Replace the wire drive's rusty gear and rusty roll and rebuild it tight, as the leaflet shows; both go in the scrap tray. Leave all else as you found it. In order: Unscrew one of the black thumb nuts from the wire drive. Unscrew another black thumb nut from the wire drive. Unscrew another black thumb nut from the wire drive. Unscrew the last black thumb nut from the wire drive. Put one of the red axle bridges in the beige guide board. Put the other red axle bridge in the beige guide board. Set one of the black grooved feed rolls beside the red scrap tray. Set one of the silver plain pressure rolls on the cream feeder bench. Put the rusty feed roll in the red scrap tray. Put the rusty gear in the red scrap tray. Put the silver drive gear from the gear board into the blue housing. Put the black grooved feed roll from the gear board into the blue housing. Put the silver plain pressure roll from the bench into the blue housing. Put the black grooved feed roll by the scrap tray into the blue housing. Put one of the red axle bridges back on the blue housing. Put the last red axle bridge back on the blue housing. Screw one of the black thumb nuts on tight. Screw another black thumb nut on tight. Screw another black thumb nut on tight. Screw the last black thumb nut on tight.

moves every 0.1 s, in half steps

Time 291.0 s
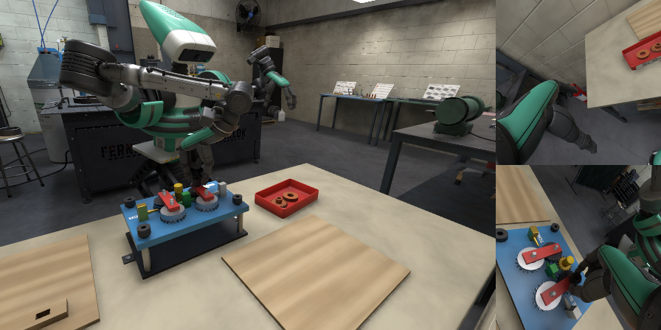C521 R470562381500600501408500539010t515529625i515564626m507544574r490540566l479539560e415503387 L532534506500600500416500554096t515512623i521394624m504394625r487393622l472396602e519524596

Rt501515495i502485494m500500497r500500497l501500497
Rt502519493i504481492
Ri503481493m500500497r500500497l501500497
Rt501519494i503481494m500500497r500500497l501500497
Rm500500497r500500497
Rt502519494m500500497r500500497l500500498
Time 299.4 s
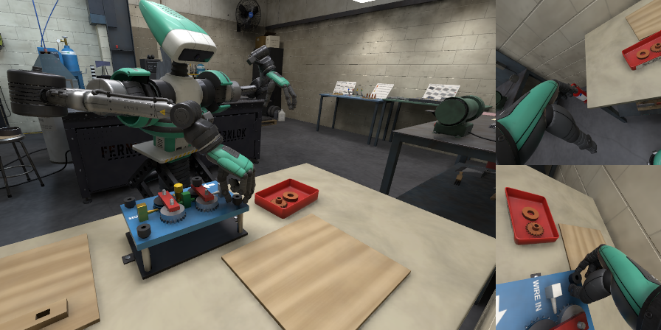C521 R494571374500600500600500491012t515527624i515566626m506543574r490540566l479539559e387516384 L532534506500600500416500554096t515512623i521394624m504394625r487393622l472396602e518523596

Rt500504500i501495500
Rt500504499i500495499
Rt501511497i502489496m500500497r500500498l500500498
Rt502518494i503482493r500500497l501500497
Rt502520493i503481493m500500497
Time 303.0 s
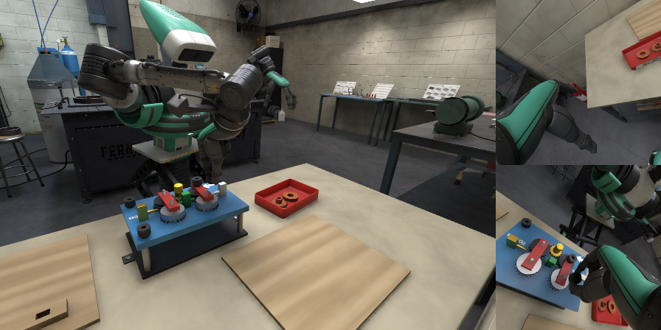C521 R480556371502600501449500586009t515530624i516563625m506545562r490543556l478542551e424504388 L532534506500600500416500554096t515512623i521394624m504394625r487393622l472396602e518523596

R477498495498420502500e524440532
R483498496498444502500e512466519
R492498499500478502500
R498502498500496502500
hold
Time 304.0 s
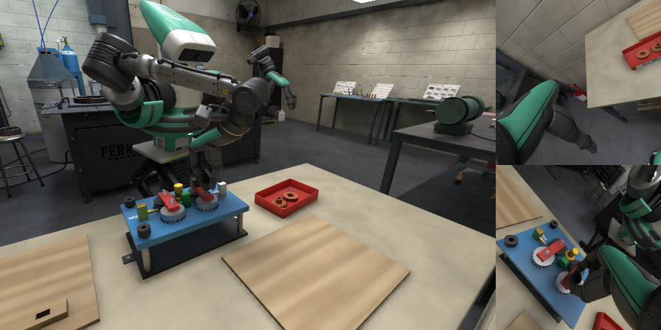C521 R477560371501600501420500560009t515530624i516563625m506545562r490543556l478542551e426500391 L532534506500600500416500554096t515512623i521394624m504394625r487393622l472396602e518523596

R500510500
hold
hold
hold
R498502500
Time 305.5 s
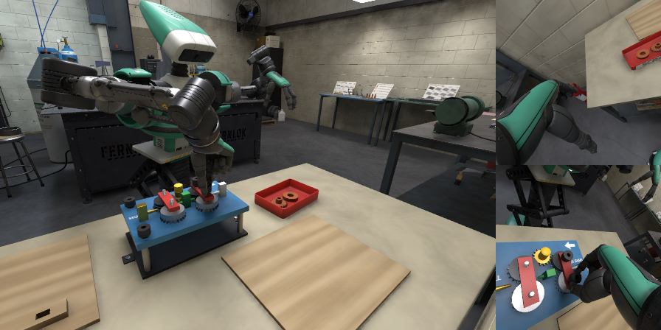C521 R478562370500600500527500596009t517531624i516563625m506545562r490543556l478542551e406511384 L532534506500600500416500554096t515512623i521394624m504394625r487393622l472396602e518523596

R498500498500610498500
R498500500500610498500e391520512
R498500500500608498500t502519493
R498500500500608498500
R498502500500608498500
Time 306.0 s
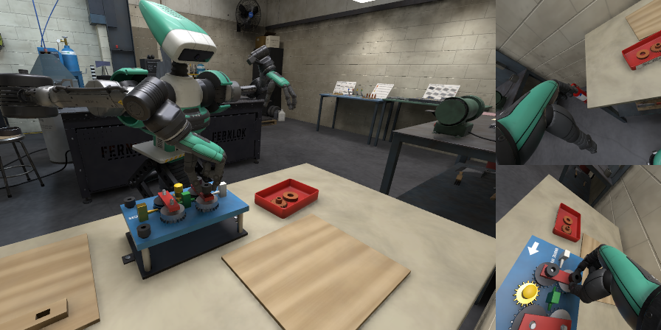C521 R477563370499600501595500530009t516531624i516563625m506545562r490543556l478542551e379518386 L532534506500600500416500554096t515512623i521394624m504394625r487393622l472396602e518523596

R498500502500606498500
R498500502498604500500
R500500502498604500500
R500500502498604500500
R500500502498604500500
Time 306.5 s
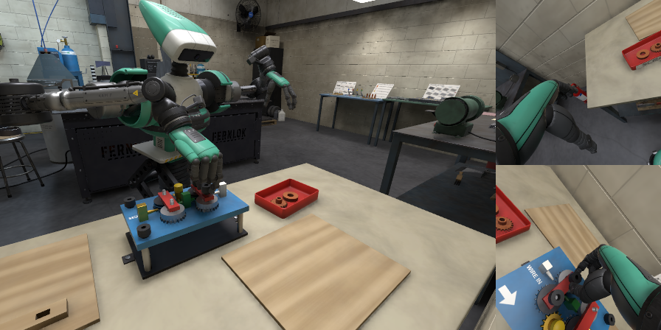C521 R477563370500600501579501439009t516531624i516563625m506545562r490543556l478542551e372522389 L532534506500600500416500554096t515512623i521394624m504394625r487393622l472396602e518523596

R500500502498606500500
R500500502498608500500
R500500502498610502500e591440482
R500500502498610502500
R500500502498608502500e608446496
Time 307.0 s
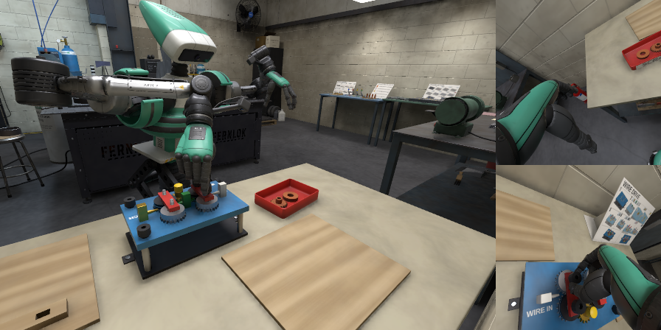C521 R477563370501600501492501400009t516530624i516563625m506545562r490543556l478542551e391511385 L532534506500600500416500554096t515512623i521394624m504394625r487393622l472396602e519523596

R502500502500608502500e607452504
R502500500500608502500
R502500500500608502500
R502500502500606504500e578482515
R500500500500574504500
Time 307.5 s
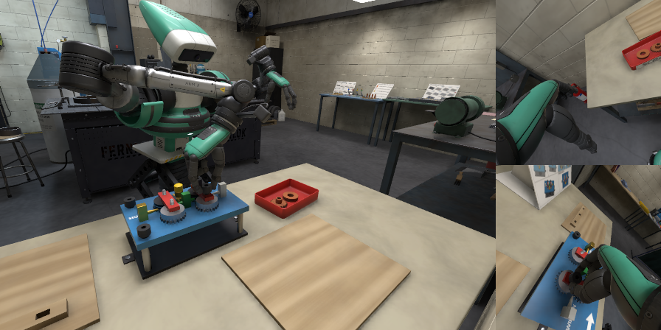C521 R477563371500600501414501449009t515531624i516563625m506545562r490543556l478542551e414504387 L532534506500600500416500554096t515512623i521394624m504394625r487393622l472396602e518523596

R500498500
R500498500500506500500
hold
Rt502517495i502483495
R500498498500494500500t501507498i501493498
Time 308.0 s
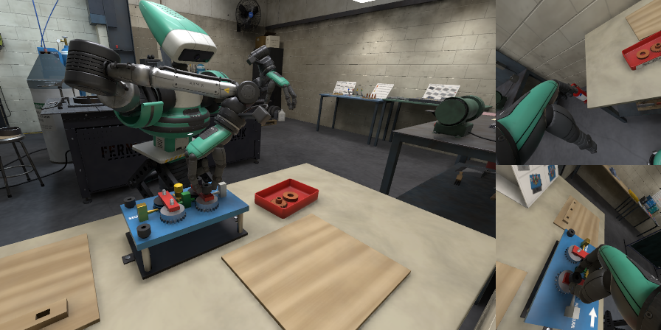C521 R477563371500600501411501454009t516530624i515563625m506545562r490543556l478542551e417503387 L532534506500600500416500554096t515512623i521394624m504394625r487393622l472396602e518523596

R502498498500486500500t500499500i501500500
R500498498500454500500t500499500i500501500e476490499
R500500498500418500500t500498500i500501500
R498500500500400500500t500498500i500502500
R498500500500394500500t500497500i500504500e411512492
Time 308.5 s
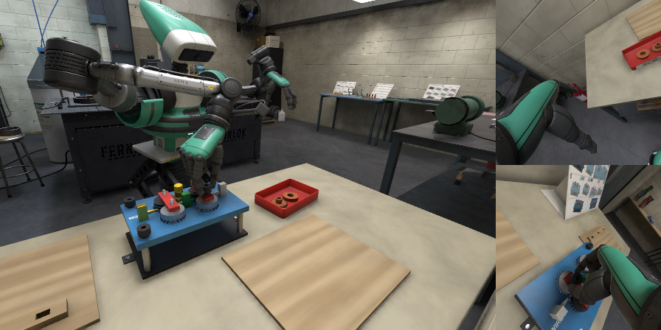C521 R477563370500600501446501416013t516527624i515565626m506545562r490543556l478542551e407502386 L533534506500600500416500554096t515512623i521394624m504394625r487393622l472396602e518523596

R498498500500394500500t500497500i500503500
R500500502500394500500t500498500m500499502r500499501l500499501
R500500502500394498500i500501500m500499505r500498504l501498503
R500500500500392498500t500499500m500498507r500499503l500499502
R498500498500392498500m500499507r500498506l501498505
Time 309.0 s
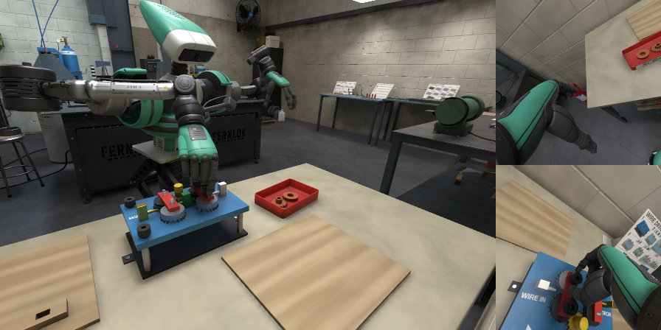C521 R477563370499600500549501413017t515525624i515569626m506543568r490542559l478541554e382514386 L532534506500600500416500554096t515512623i521394624m504394625r487393622l472396602e518523596

R498500498502394498500i500501500m500500506r500499505l500499503
R500500500502396500500m500500504r500500504l500500503
R500500500502398498500r500500502l500500502
R500500498502398498500m500500502r500500502
R500500498502398498500l500500502
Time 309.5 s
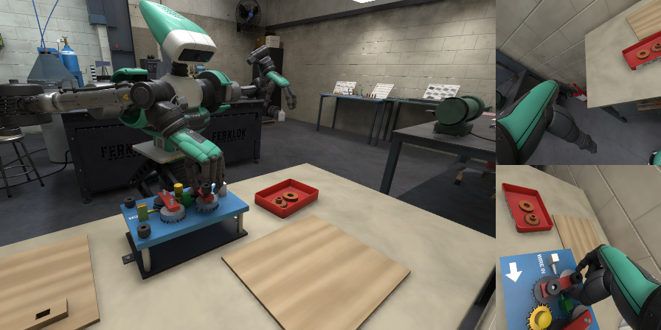C521 R477563370499600499599501490018t515524624i516570626m506543574r490541565l478539558e372523389 L532534506500600500416500554096t515512623i521394624m504394625r487393622l472396602e518523596

R500498498502398498500r500500502l501500501
R500498500502396500500l501500501
R502498500504394500500
R502498500504394500500
R502498502502394500500e601470483
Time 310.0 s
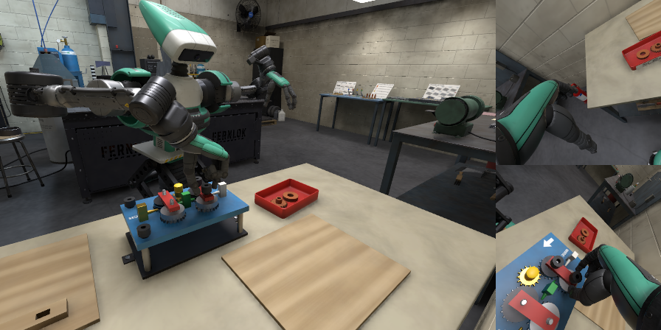C521 R477562370501600500565500576018t515524624i516570626m506543574r490541566l479539559e386517385 L532534506500600500416500554096t515512623i521394624m504394625r487393622l472396602e518523596

R502500502502392502500
R502498502500392502500e610480496
R500500502500392502500
R500500502500394502500e598486509
R500500502500394502500e590482514
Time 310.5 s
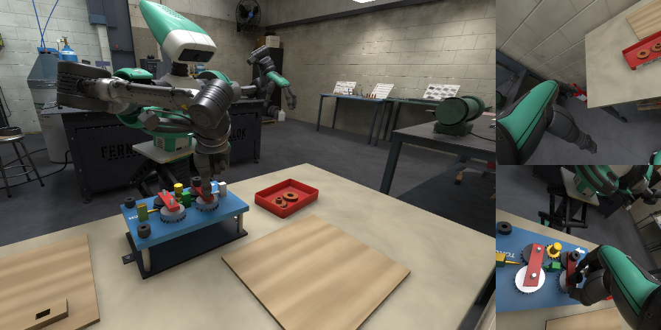C521 R477563370502600500473500596018t515524624i516570626m506543574r490541566l479539559e413512384 L532534506500600500416500554096t515512623i521394624m504394625r487393622l472396602e518523596

R500498502500392502500e575466524 Le500500500
R500498502500394504500e562450531
R500496502498422504500e541456526
R498498502498462502500
R498500500
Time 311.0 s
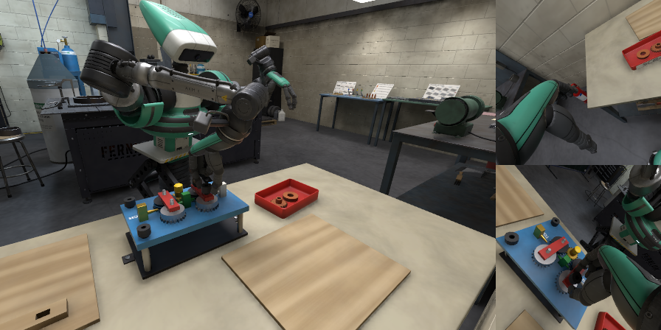C521 R477562370501600501420501560018t515524624i516570626m506543574r490541566l479539559e425503389 L533534506500600500416500554096t515512623i521394624m504394625r487393622l472396602e518523596

hold
Ri500499500
Rt500504501i500494500
hold
Rt500504500i500494500
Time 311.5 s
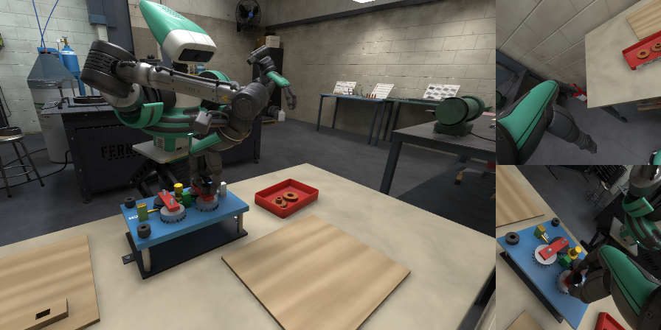C521 R477562370501600501420500560012t516527625i516566626m506543574r490541566l479539559e425503389 L533534506500600500416500554096t515512623i521394624m504394625r487393622l472396602e518523596

Rt499506500i500494500
Ri499499500
Rt500501500i500496499
Rt501508497i502488496m500500498r500500498l500500499
R500500500t502515495i503481494m500500497r500500497l500500497
Rt502520493i504478492m500500497
Rm500500497r500500497l501500497
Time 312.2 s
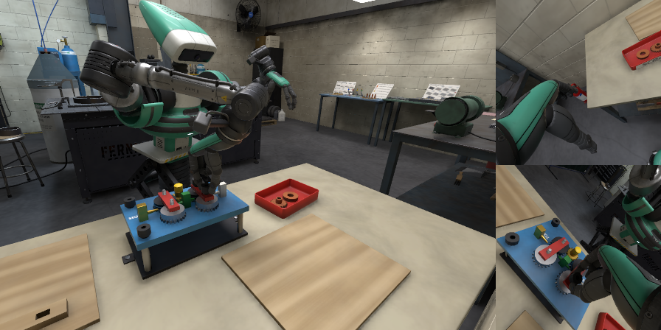C521 R477562370501600501420500560008t515530624i516563626m507544572r490540563l479539557e425503389 L532534506500600500416500554096t515512623i521394624m504394625r487393622l472396602e518523596

Rm500500497r500500497
Rt502518494m500500497r500500497l501501498
Rm500500497r500500497l500500498
hold
Rm500500497r500501497l500500498
R500498500500528500500
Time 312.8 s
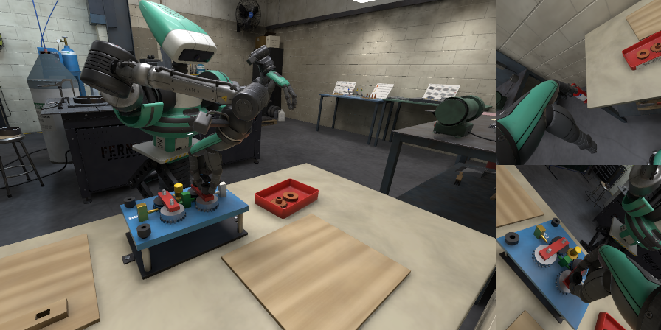C521 R477562370501600501420500560008t515531624i517563626m507544567r490541559l479540553e425503389 L532534506500600500416500554096t515512623i521394624m504394625r487393622l472396602e518523596

R500500498500570500500t503518494m500500497l500501498
R500500498500598500500r499501498
R500500498500608500500e433528477
R500500498502608500500m500501499l500501499
R498498498502608498500
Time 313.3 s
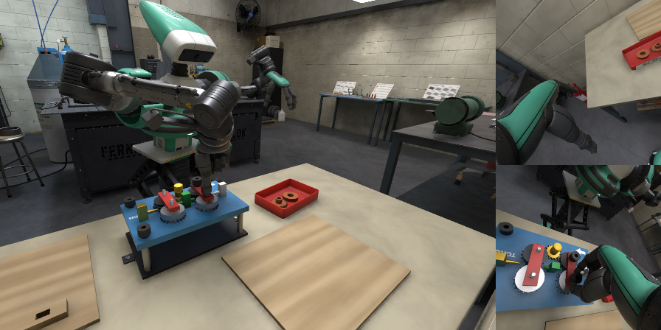C521 R477563370500600501490499599008t515531624i517563626m507544564r490542556l478541551e413509385 L532534506500600500416500554096t515512623i521394624m504394625r487393622l472396602e519523596

R498498500500608498500e390530488
R500500500500610498500
R498500498500610498500
R498498500500608498500
R498500500500608498500
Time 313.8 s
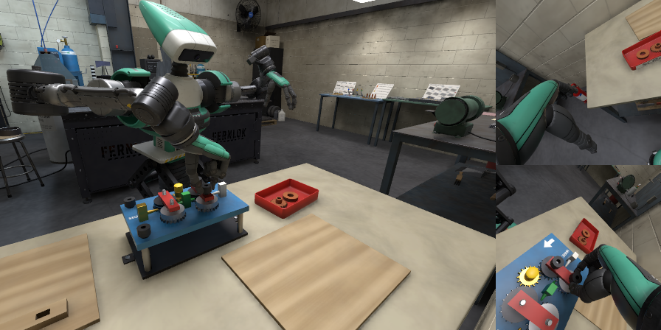C521 R477563370500600500578500563008t515530624i517563626m507545563r490542556l478542551e385516385 L532534506500600500416500554096t515512623i521394624m504394625r487393622l472396602e518523596

R500500500500608498500
R500500500500608500500
R498500502500606500500
R500500502498604498500t504519494r500501500
R500500502498602500500
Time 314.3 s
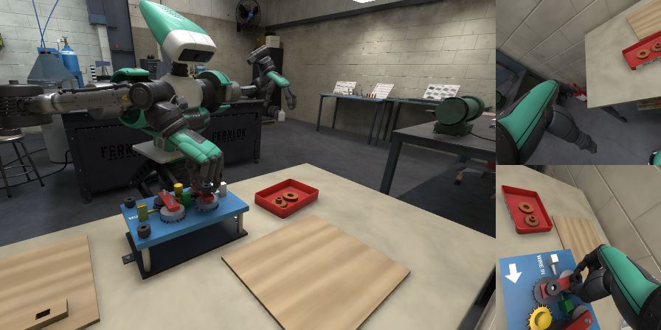C521 R477563370500600501596500471008t515530624i517563626m507545563r490542556l478542551e371524389 L532534506500600500416500554096t515512623i521394624m504394625r487393622l472396602e518523596

R500498502498604500500
R500500502498606500500e544464483 Le502500500
R500500502498608500500
R500498502498608502500
R502500502498608502500e601442485
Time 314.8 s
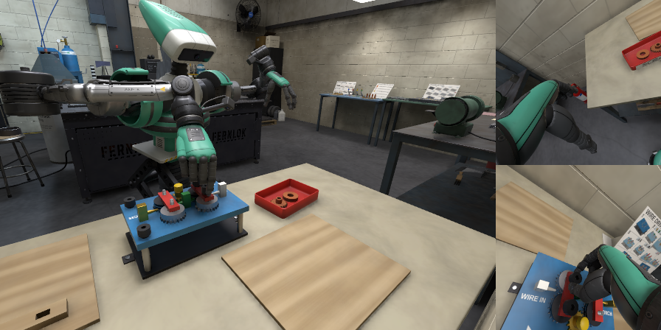C521 R477563370501600501530501404009t516530624i517563626m507545563r490543556l478542551e384515385 L532534506500600500416500554096t515512623i521394624m504394625r487393622l472396602e519523596

R502500502498608502500
R500498500500608504500e607452500
R502500500500608504500
R502498500500608502500e596478509
R502500500500608502500e584480515
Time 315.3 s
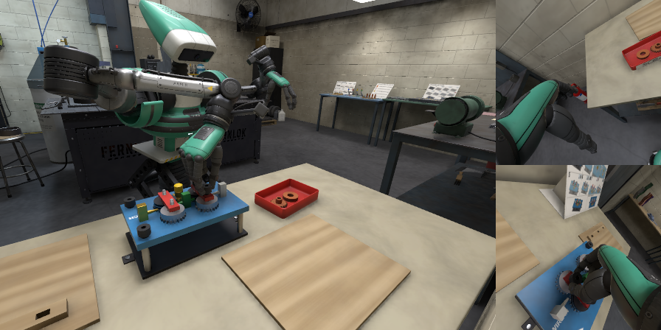C521 R477563370501600501444501417009t516530624i517562626m507545563r490543556l478542551e409505385 L532534506500600500416500554096t515512623i521394624m504394625r487393622l472396602e519523596

R502500500500588502500e566478517
R502498500500548502500
hold
hold
Rt506520494i502480493
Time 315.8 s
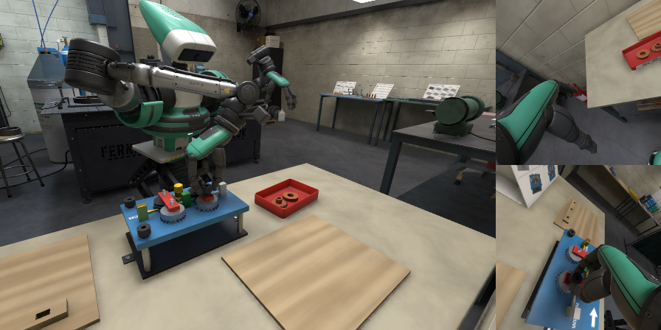C521 R477563370501600501411501455009t515530624i517562626m507545563r490543556l478542551e417502388 L532534506500600500416500554096t515512623i521394624m504394625r487393622l472396602e519523596

R502498500500496502500t503511497i500489497
R500498500500490502500t500501500i500499500
R500500498500468500500t499499500i501500500
R500500498500432500500t499498500i501501500
R498500500500404500500t499498500i500501500
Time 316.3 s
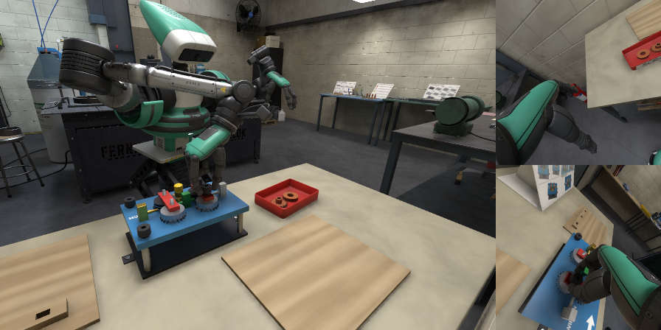C521 R477563370500600501420501440011t516529625i516564626m507545563r490543556l478542551e413502387 L533534506500600500416500554096t515512623i521394624m504394625r487393622l472396602e519523596

R498500502500394500500t499497500i500502500e417508491
R498500502500394500500t499495500i500505500m500499504r500498502l500499501
R498498502500394500500t500497500m500499507r500499504l500498505
R498500500500392500500i499503500m500499507l500499504
R500500500500392500500i499501499m500500506r500499506l501498504
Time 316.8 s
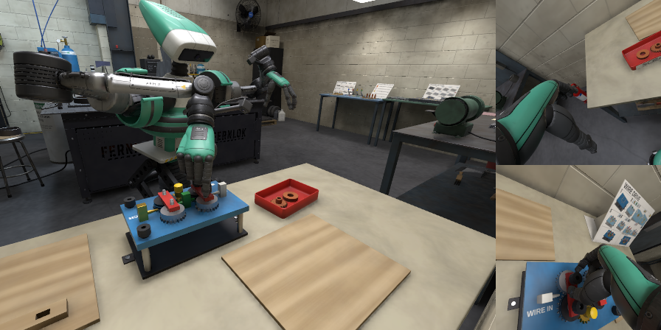C521 R477563370499600501513501401018t515524625i516569626m507543570r490541560l478540554e389510385 L532534506500600500416500554096t515512623i521394624m504394625r487393622l472396602e518523596

R500500500500394498500m500500504l501499504
R498500500500394498500r500499505l501499504
R498500500502394498500r500500502
R500498498502396498500m499500501r500500502
R500500498502398498500
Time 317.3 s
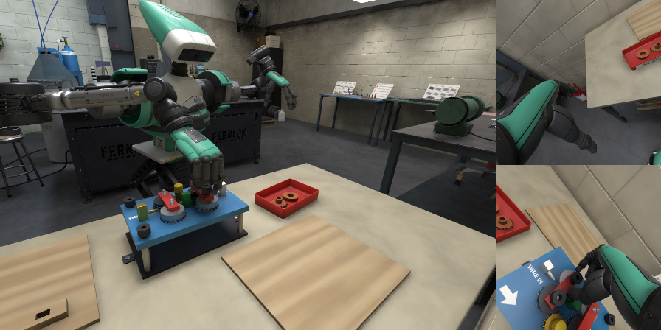C521 R477563370499600500589501455018t515524625i515570625m506543573r490540565l479539559e372523389 L532534506500600500416500554096t515512623i521394624m504394625r487393622l472396602e518523596

R500500498502398498500
R500498498502398498500
R500498500502396500500
R500500500502394500500e566462480
R502498500502392500500
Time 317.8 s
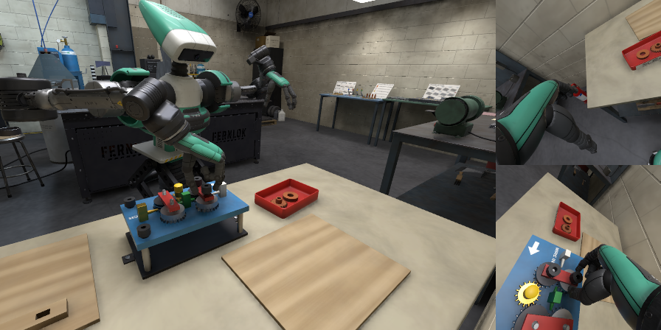C521 R477563370500600499593501538018t515524625i516570625m506543574r490540566l479539559e380518386 L532534506500600500416500554096t515512623i521394624m504394625r487393622l472396602e518523596

R502496500502392500500e597462483
R502500502502392500500
R502498500502394500500
R502498502502394502500e611482502
R500500502500394502500
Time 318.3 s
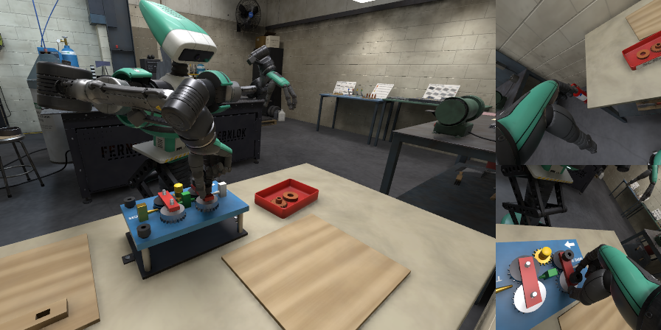C521 R477563370502600500510500599018t515524625i516570625m506543574r490540566l479539559e406512384 L533534506500600500416500554096t515512623i521394624m504394625r487393622l472396602e519523596

R500498504500392502500
R500500504500392504500e580486515
R502500502500394504500e570456528 Le500500502
R500498500498406502500e553446528
R498496500498446502500
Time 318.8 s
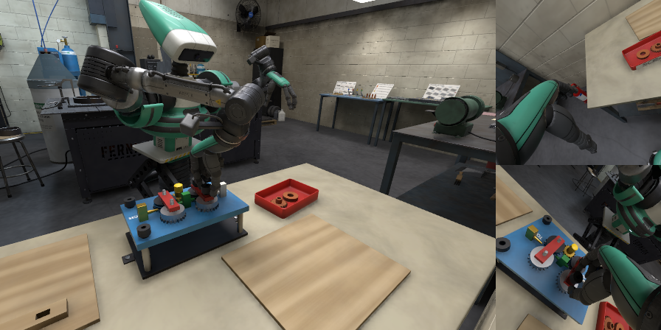C521 R477563370501600501430500572018t515524625i516570625m506543574r490540566l479539559e424504389 L533534506500600500416500554096t515512623i521394624m504394625r487393622l472396602e519523596

R498496502500482502500
hold
R500500498
Rt500505500i500497500
Rt500506500i500496500
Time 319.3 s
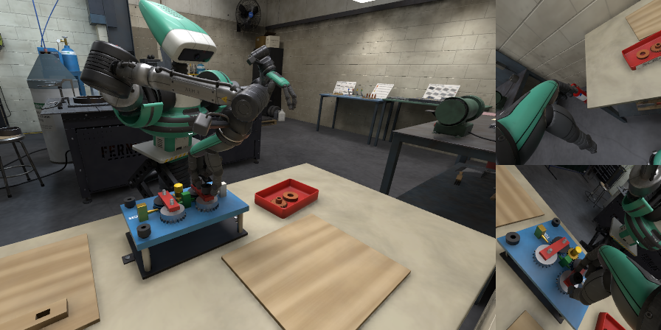C521 R477563370501600501420500560017t515525625i516569625m506543574r490540566l479539559e425503389 L532534506500600500416500554096t515512623i521394624m504394625r487393622l472396602e519523596

hold
Rt500505500i500496500
Rt500505500i500496500
Rt500500499i500496500
Rt500506498i500496499
Rt501513496i501489496m500500497r500500497l500501498
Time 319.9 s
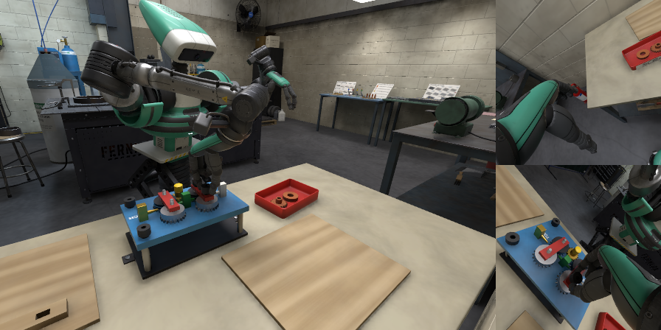C521 R477563370500600501420500560010t515529624i516565626m506543574r490540566l479539559e426503389 L532534506500600500416500554096t515512623i521394624m504394625r487393622l472396602e519523596

Rt502521494i502482494l501500497
Rt502521493m501500497r500500497l501501497
Ri503482494m500500497r500500497l501501497
R500500502500512500500m500500497r500500497
R500500502498552500500m500500497r500500497l500500498
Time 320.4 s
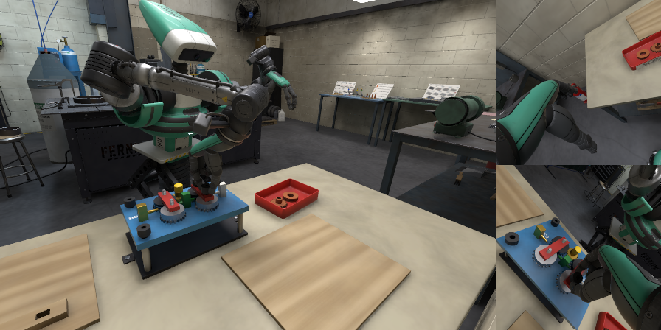C521 R477563370500600501420500561007t515531624i515564625m506543570r490540562l479540555e425504389 L533534506500600500416500554096t515512623i521394624m504394625r487393622l472396602e519523596

R498500500498590500500m500500497r500500497l500500498
R498500500500606500500e437530477
R500500500502608498500m500500497r500501497l500501498
R500500500502608498500
R500498500500608500500
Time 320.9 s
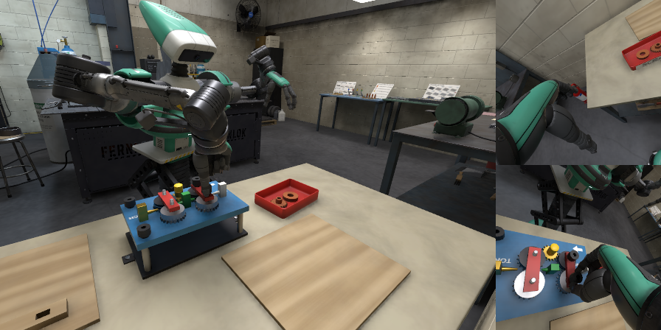C521 R477563370500600501502499600007t515532624i516564625m506544565r490541557l479541552e409509384 L532534506500600500416500554096t515512623i521394624m504394625r487393622l472396602e519524596

R500500502500608500500m500501498r500501499l500501499e392534492
R500500502500608498500
R500500500500608498500
R500500500500608498500m500501499r499501499
R502500500500608500500
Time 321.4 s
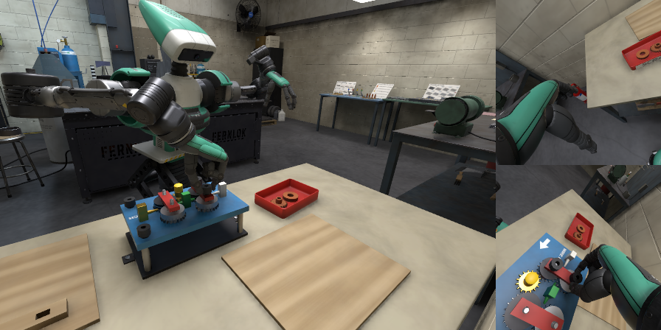C521 R477563370500600500585500553008t515531624i516564625m506545563r490542556l478542551e382518386 L532534506500600500416500554096t515512623i521394624m504394625r487393622l472396602e519523596

R502500500500606500500
R502500500500606498500
R502500500500604498500
R502500500500604500500
R502500500500604500500
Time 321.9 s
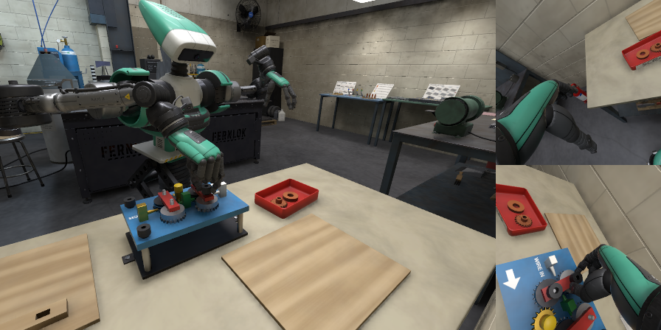C521 R477563370500600501592500461008t515531624i516564625m506545562r490542556l478542551e371523389 L532534506500600500416500554096t515512623i521394624m504394625r487393622l472396602e519523596

R502500498500606500500
R500500498500608502500e558456479 Le502500500
R500500498500610502500
R500500498498610502500t504519494r500501500e597438483
R500500498498610504500
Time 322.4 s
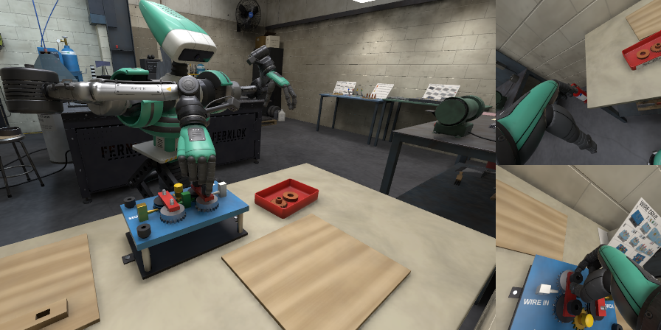C521 R477563371502600501519501402008t514531624i516564625m506545562r490542556l478542551e386513385 L532534506500600500416500554096t515512623i521394624m504394625r487393622l472396602e519524596

R500500498500610504500e612446497
R500500498500610504500
R500500498500610504500e602472509
R500500498502610504500
R500500498502602504500e574482516
